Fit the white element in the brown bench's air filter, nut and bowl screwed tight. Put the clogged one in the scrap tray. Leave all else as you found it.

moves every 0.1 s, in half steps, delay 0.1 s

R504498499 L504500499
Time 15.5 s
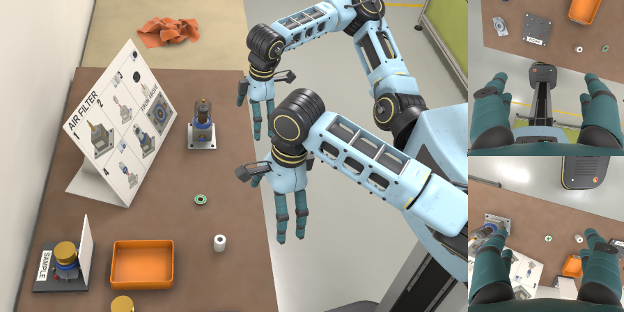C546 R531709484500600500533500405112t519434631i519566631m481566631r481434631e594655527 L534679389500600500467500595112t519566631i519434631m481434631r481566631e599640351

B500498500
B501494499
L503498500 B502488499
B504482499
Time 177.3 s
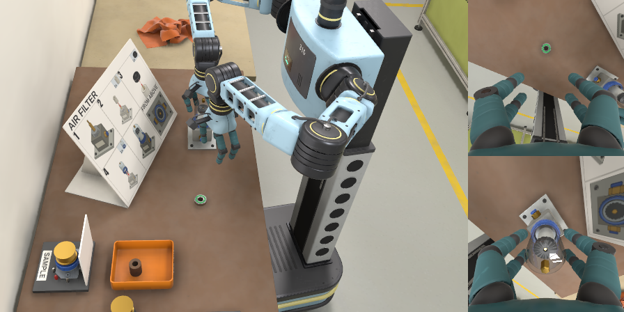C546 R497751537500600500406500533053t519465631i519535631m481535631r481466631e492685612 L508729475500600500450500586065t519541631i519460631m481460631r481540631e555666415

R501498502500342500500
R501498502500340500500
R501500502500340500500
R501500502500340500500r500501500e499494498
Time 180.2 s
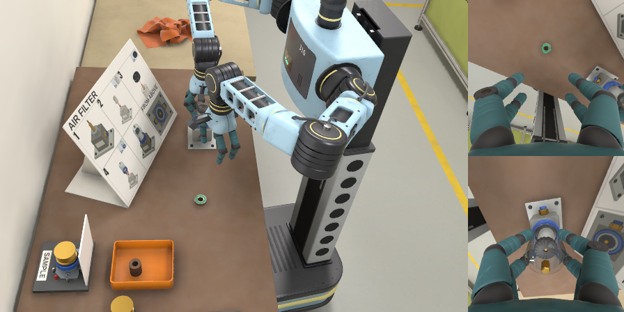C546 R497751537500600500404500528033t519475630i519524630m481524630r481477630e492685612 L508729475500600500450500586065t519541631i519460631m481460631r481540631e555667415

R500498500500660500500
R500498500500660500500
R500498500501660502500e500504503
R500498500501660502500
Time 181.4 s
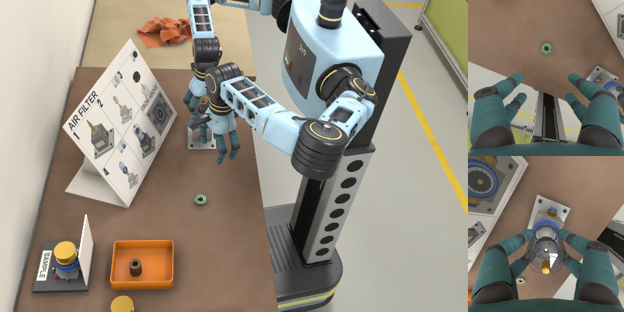C546 R497752536500600500598500522033t519475630i519525630m481524630r481477630e493689613 L508729475500600500450500586065t519541631i519460631m481460631r481540631e555666415

R500498503500660500500m500468485r500531486
R501498502500658500500
R503498503500658500500
R503498503500650500500t500518494i500471488m500471488r500527488
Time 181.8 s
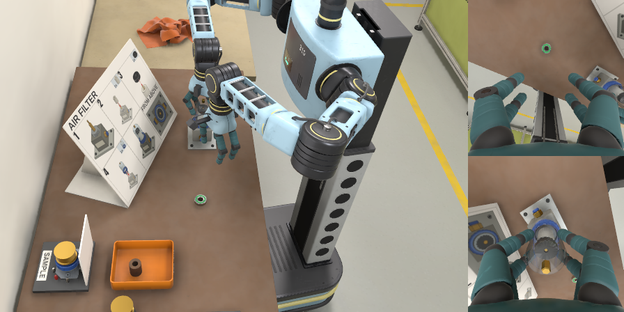C546 R497752537500600500579500439033t519475630i519525630m481524630r481477630e493691613 L508729475500600500450500586065t519541631i519460631m481460631r481540631e555667415

R503498503500610500500t500513496i501478492m501478492r501520492
Rt500508498i500485496m500485496r500513496
Rt500503500i500495499m500495499r500505499
R503498503500506500500t500499500i500501500m500501500r500499500
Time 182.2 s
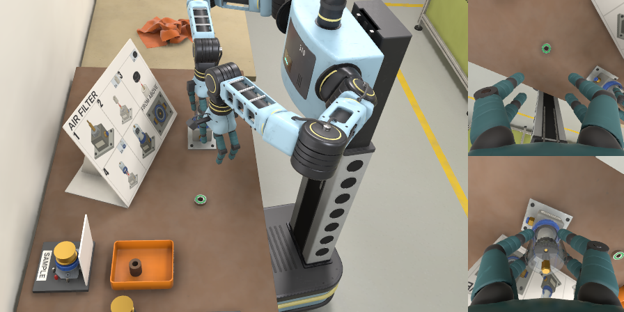C546 R497752537500600500543500410035t519474630i519526631m481525631r481476630e493692613 L508729475500600500450500586065t519541631i519460631m481460631r481540631e555667415

R501498502500496500500t500497500i500503500m500503500r500497500
R501498502500484500500t499500500i500500499m500500499r500500499
R501498502500446500500t500498500i500501500m500501500r500499500
R503500500500404500500t500494500i500506500m500506500r500493500e497486497
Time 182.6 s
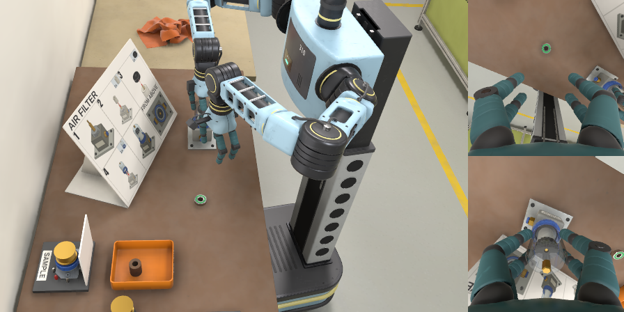C546 R497752537500600500551500414039t519473630i519528630m481527630r481474630e493692613 L508729475500600500450500586065t519541631i519460631m481460631r481540631e555667415

R503500500500372500500t500493501i500507501m500508501r500491501
R503500500500358500500m500508501r500493501
R501498502500352500500m500504501
R501498502501350502500i500501500m500501500
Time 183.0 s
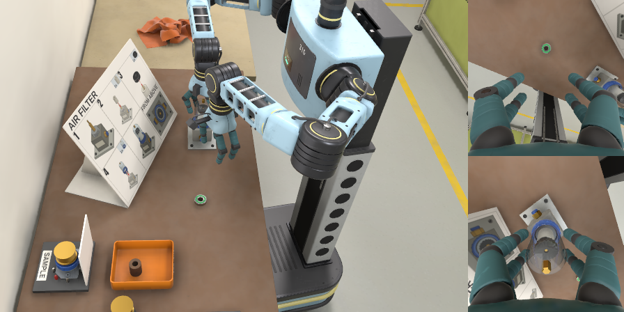C546 R497752537500600500595500470052t519466631i519534631m481535631r481466631e493690613 L508729475500600500450500586065t519541631i519460631m481460631r481540631e555666415

R501498502501348502500
R503500500500348500500
R503500500500348500500
R503498500500348500500e498488501
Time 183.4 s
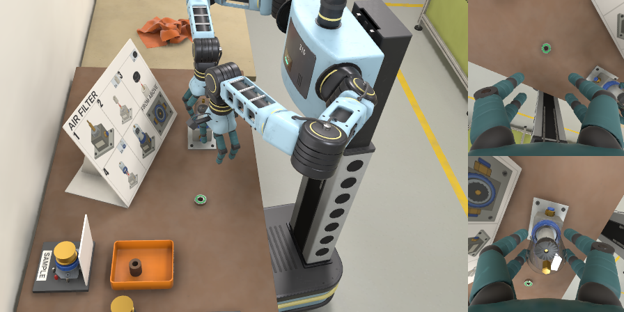C546 R497752537500600500591500541052t519466631i519535631m481534631r481466631e493689613 L508729475500600500450500586065t519541631i519460631m481460631r481540631e555666415

R501498502498348501500
R501498502498348501500i500499500m500499500r500501500
R503500503500348500500t500505499i500492499m500492499r500508499
R503500500500356500500t500502500i500497500m500497500r500502500
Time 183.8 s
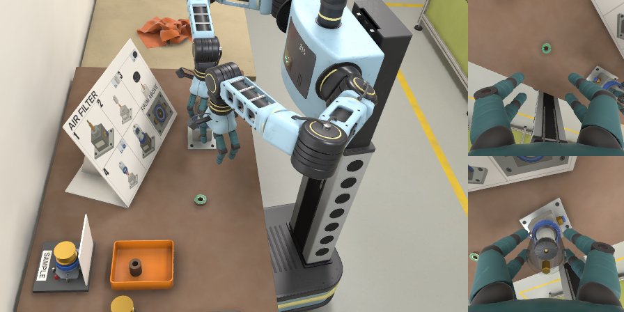C546 R497752537500600500520500598050t519467631i519533631m481533631r481467631e492687613 L508729475500600500450500586065t519541631i519460631m481460631r481540631e555666415

R503500500500394500500t500508499i500489498m500489498r500511498
Rt500500501i500501500m500501500r500498500
R501498502
Ri500505501m500505501r500495501
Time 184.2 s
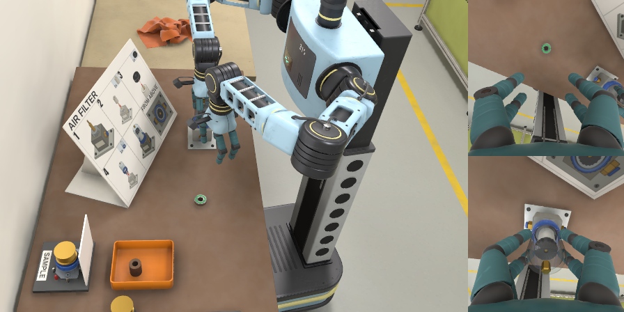C546 R497752537500600500475500597043t519470631i519529630m481529631r481471630e492687612 L508729475500600500450500586065t519541631i519460631m481460631r481540631e555666415

Rt500498500
Ri500501500
Rt500501500i500499500m500499500r500501500
Rt500506499i500492499m500492499r500508499
Rt500505500i500495500m500495500r500505500
Rt500504499i500495499m500495499r500505499
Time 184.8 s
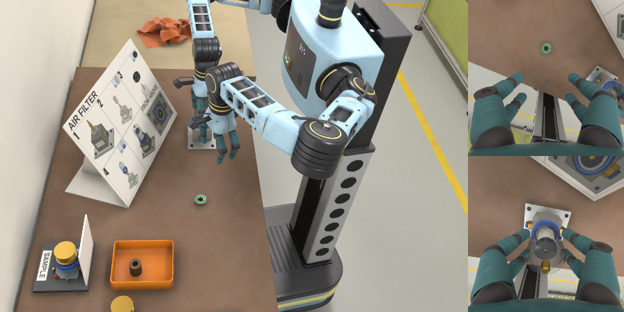C546 R497752537500600500474500597041t519471631i519528631m481528631r481471631e492687613 L508729475500600500450500586065t519541631i519460631m481460631r481540631e555666415

R503500500500502500500t500512497i500483495m500483495r500518495
R503500500500504500500t500520493i500471489m500471489r500530489
R501500502500506500500t500521493i500469487m500468487r500532487
R501498502500506500500i500469487m500469487r500531487
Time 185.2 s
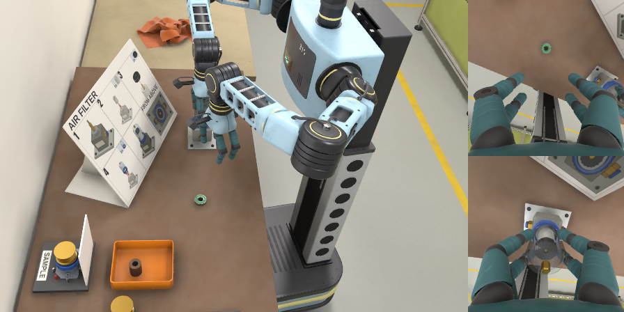C546 R497752537500600500476500597032t519476630i519524630m481525630r481475630e492687612 L508729475500600500450500586065t519541631i519460631m481460631r481540631e555666415

R501498502500512500500i500469486m500469486r500532486
R501498502500538500500t499520493i500468486m500468486e499492498
R501498502500568500500m500468485r500533485
R501498502498590501500t499521492i500467485m500467485r500534484
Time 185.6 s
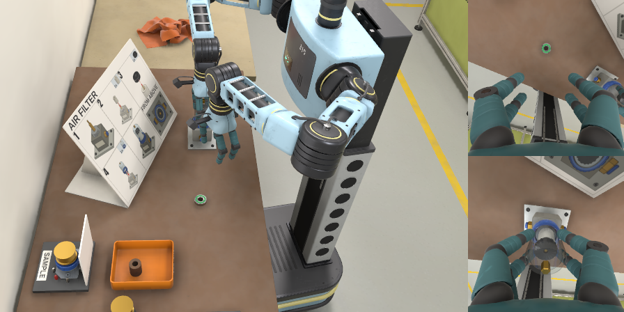C546 R497752537500600500487500599031t519476630i519524630m481524630r481475630e492687612 L508729475500600500450500586065t519541631i519460631m481460631r481540631e555667415

R503498500498600501500t500522492i500466484m500466484r500535484
R503498500500604500500
R501498502500602500500
R501498502500588500500
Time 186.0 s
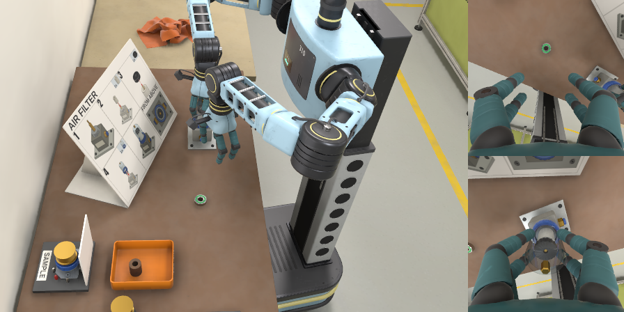C546 R497752537500600500540500592031t520476630i519524630m481524630r481475630e492688613 L508729475500600500450500586065t519541631i519460631m481460631r481540631e555667415

R501498502500570500500
R501498502500558500500
R501498502500550500500
R501498502500548500500
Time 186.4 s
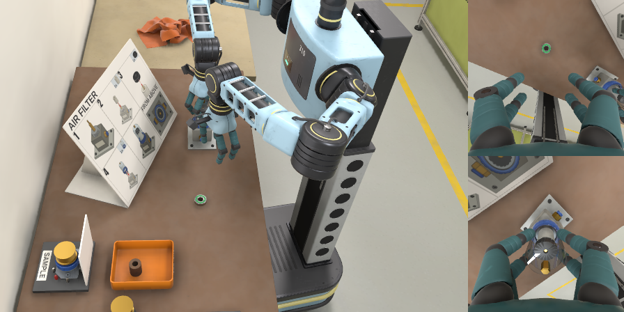C546 R497752537500600500573500569031t520477630i519524630m481524630r481475630e493689613 L508729475500600500450500586065t519541631i519460631m481460631r481540631e555667415

R501498502501546502500
R501498502500546500500
R501498502500546500500
R501498502500548500500
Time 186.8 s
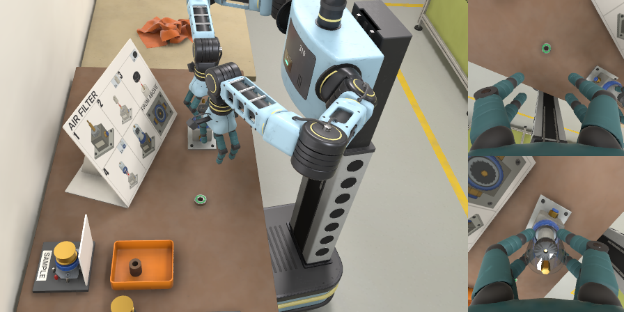C546 R497752537500600500588500548031t520477630i519524630m481524630r481475630e493689613 L508729475500600500450500586065t519541631i519460631m481460631r481540631e555667415

R501498502500548500500
R501498502500548500500
R501498502500546500500
R501498502500546500500e500498500
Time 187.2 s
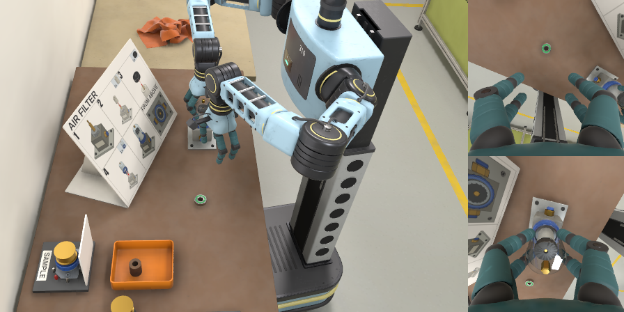C546 R497752537500600500597500523031t520477630i519524630m481524630r481475630e493690613 L508729475500600500450500586065t519541631i519460631m481460631r481540631e555667415

R501498502500548500500
R501498502500548500500
R501498502500548500500
R501498502500538500500
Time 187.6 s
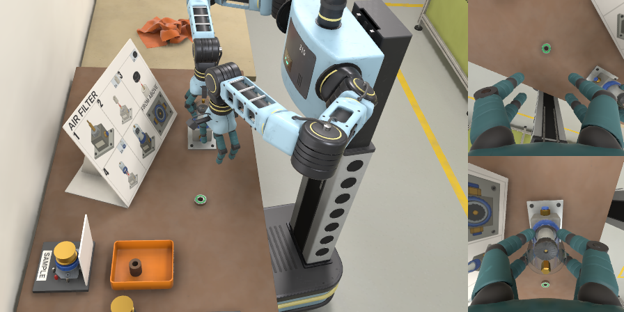C546 R497752537500600500600500498031t519477630i519524630m481524630r481476630e493690613 L508729475500600500450500586065t519541631i519460631m481460631r481540631e555666415

R501498502500530500500
R501500502500494500500
Rt499521492i501467484m501465483r501533484
hold
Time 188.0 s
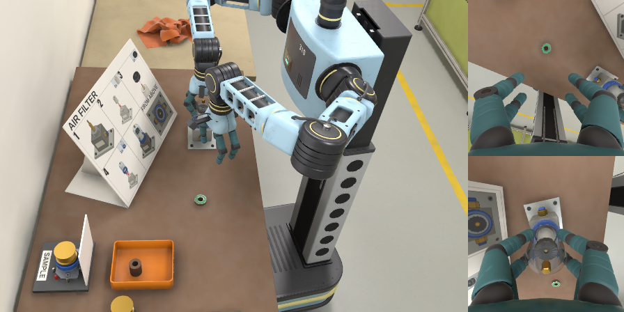C546 R497752537500600500600500492031t519477630i519523630m481524630r481476630e493690613 L508729475500600500450500586065t519541631i519460631m481460631r481540631e555666415

hold
Ri501466484m501465483r501534483
Rt500514495i501477491m501476491r501524491
Rt500503500i500494499m500494499r500506499
Rt500498500i500502500m500501500r500498500
Rt500496500i500503500m500503500r500496500
Rt500494500i500506500m500506500r500493500
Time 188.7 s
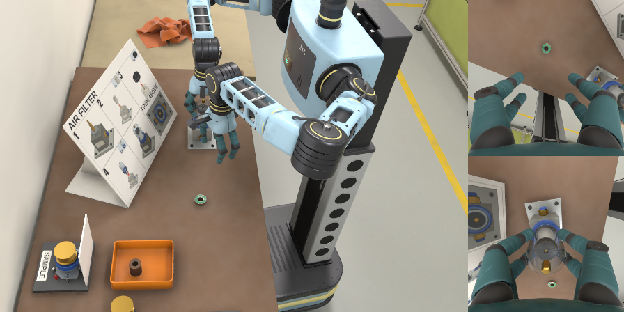C546 R497752537500600500600500494035t519475630i519526630m481526631r481474631e493690613 L508729475500600500450500586065t519541631i519460631m481460631r481540631e555666415

Rt499491500i500509500m500509500r500491500
Rt499493501i500509500m500509500
R503498500i500505500m500505500r500496500
Rm500501500
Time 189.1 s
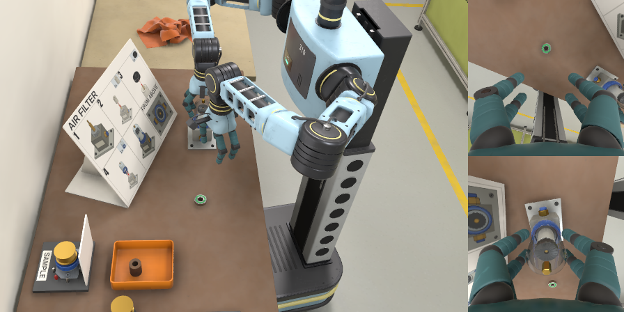C546 R497752537500600500600500493051t518466631i519534630m481534631r481466631e493690613 L508729475500600500450500586065t519541631i519460631m481460631r481540631e555666415

hold
R503496500t500499500i500501500m500501500r500499500
R501486502
R501472502t500496500i500504500m500504500r500496500
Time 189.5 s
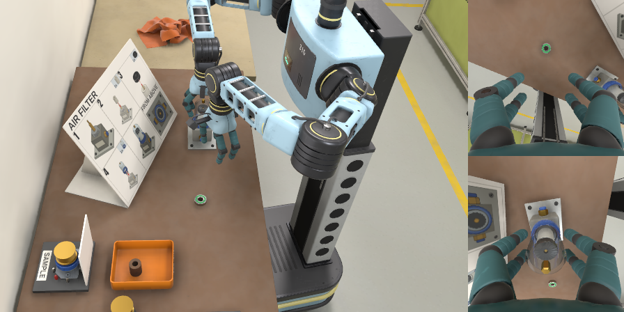C546 R497751537500600500600500493054t518465631i519535630m481535631r481465631e493690613 L508729475500600500450500586065t519541631i519460631m481460631r481540631e555666415

R501454502
R504440502t500496500i500505500m500504500r500495500
R503424500
R503408503t500498500m500503500
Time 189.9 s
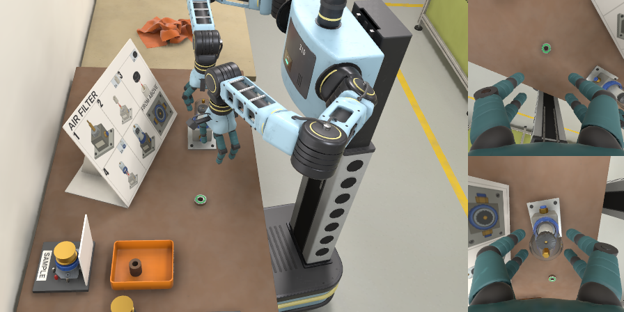C546 R497743537500600499600500493062t518461631i519539630m481539631r481461631e493686613 L508729475500600500450500586065t519541631i519460631m481460631r481540631e555666415

R497388513
R491378533t500496500i500503500m500504500r500497500
R479388569t500497500
R469410598t500496500i500505500m500504500r500495500
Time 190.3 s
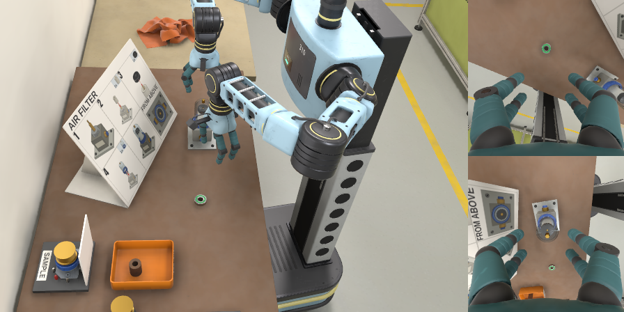C546 R495725541500600499600500493068t518458631i519542630m481542631r481459631e495679617 L508729475500600500450500586065t519541631i519460631m481460631r481540631e555666415

R464436610
R466456603t500497500m500503500
R474472581
R483482555
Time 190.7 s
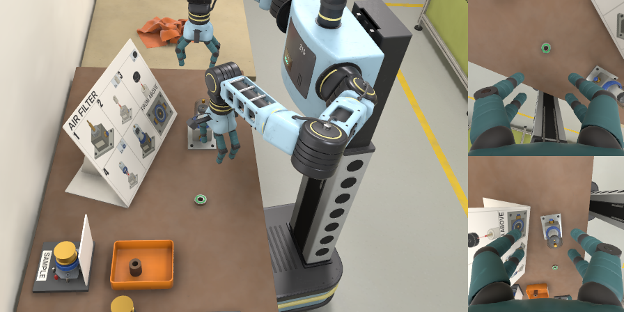C546 R490716557500600499600500493074t518455631i519545630m481545631r481455631e503678631 L508729475500600500450500586065t519541631i519460631m481460631r481540631e555666415

hold
R497496513
hold
hold
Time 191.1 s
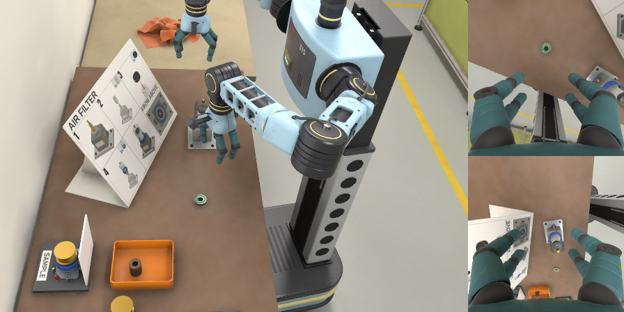C546 R488715561500600499600500493074t518454631i519545630m481546631r481455631e505678633 L508729475500600500450500586065t519541631i519460631m481460631r481540631e555666415

hold
hold
hold
hold
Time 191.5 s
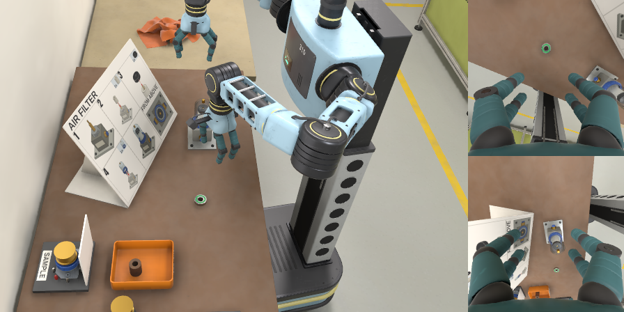C546 R488715561500600500600500493074t518454631i519545630m481546631r481455631e505678633 L508729475500600500450500586065t519541631i519460631m481460631r481540631e555666415

hold
hold
hold
hold
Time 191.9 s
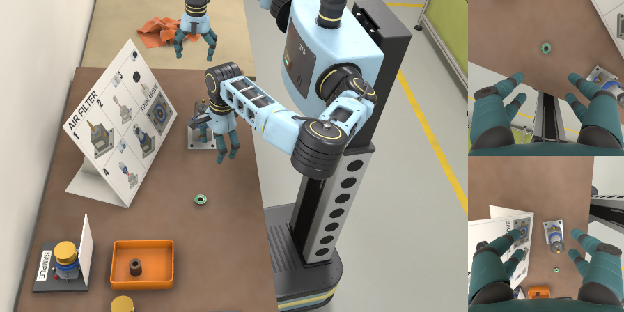C546 R488715561500600500600500493074t518454631i519545630m481546631r481455631e505678633 L508729475500600500450500586065t519541631i519460631m481460631r481540631e555666415

done
